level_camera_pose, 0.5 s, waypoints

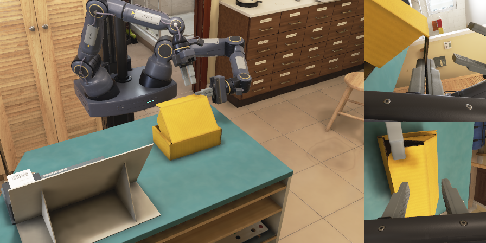R 43 765 1478, 26 84 -47, 41 -54 -74, 46. L 81 838 1502, -88 0 -48, -15 -95 27, 2. Base. Camera 1884, 1 54 84, 100 -2 0
R511691619526584453541446426046 L520710626412500452485405527002 B500500500

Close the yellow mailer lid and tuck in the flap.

R514705615527582450540443428046 L522715622412500452462440571000
